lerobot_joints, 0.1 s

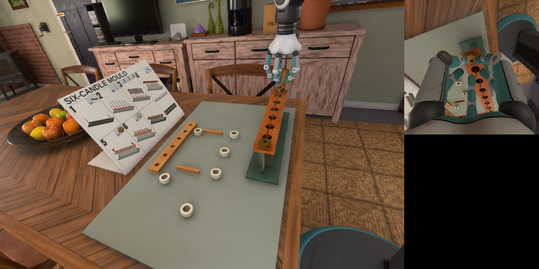R joints 29 29 116 0 35 -149, 470 -227 180, 0 0 -100, -50 87 0, 36, tips 0 -26 146, 24 -8 147, 15 21 147, -15 21 147, -25 -8 147. Torso joints 756. Base. Camera 275 525 455, 52 -64 -56, -82 -56 -12
{"j1.pos": 29.1, "j2.pos": 28.6, "j3.pos": 116.1, "j4.pos": 0.2, "j5.pos": 35.3, "j6.pos": -149.1, "grip.pos": 22, "thumb_x.pos": 0.0, "thumb_y.pos": -25.6, "thumb_z.pos": 146.3, "index_x.pos": 24.3, "index_y.pos": -7.9, "index_z.pos": 146.8, "middle_x.pos": 15.0, "middle_y.pos": 20.9, "middle_z.pos": 146.7, "ring_x.pos": -15.1, "ring_y.pos": 21.2, "ring_z.pos": 146.9, "little_x.pos": -24.7, "little_y.pos": -8.0, "little_z.pos": 146.9, "t1.pos": 756.0, "forward.pos": 0.0, "left.pos": 0.0, "turn_left.pos": 0.0}

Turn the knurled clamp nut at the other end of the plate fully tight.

{"j1.pos": 29.2, "j2.pos": 29.2, "j3.pos": 116.1, "j4.pos": 0.2, "j5.pos": 34.8, "j6.pos": -149.1, "grip.pos": 23, "thumb_x.pos": 0.0, "thumb_y.pos": -25.7, "thumb_z.pos": 146.3, "index_x.pos": 24.1, "index_y.pos": -7.7, "index_z.pos": 146.0, "middle_x.pos": 15.7, "middle_y.pos": 20.3, "middle_z.pos": 146.8, "ring_x.pos": -15.0, "ring_y.pos": 21.1, "ring_z.pos": 146.9, "little_x.pos": -24.2, "little_y.pos": -8.2, "little_z.pos": 146.7, "t1.pos": 755.9, "forward.pos": -0.2, "left.pos": -0.2, "turn_left.pos": 0.0}
